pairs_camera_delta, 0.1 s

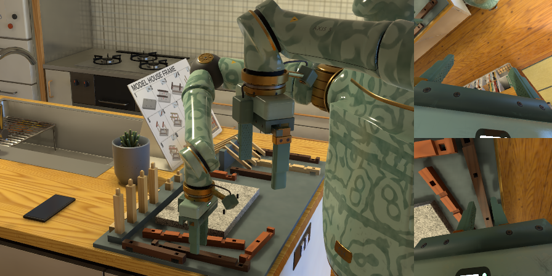R -19 240 1321, -1 94 35, -40 32 -86, 31. L 84 43 908, -1 94 34, 35 33 -88, 110. Base. Camera 732, 1 -94 -34

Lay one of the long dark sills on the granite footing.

R: position x=+2 y=+10 z=+3 rotation rx=+0.0 ry=+0.0 rz=+0.0 | L: position x=+0 y=+0 z=+0 | base forward=+0 left=+0 turn_left=+0.0
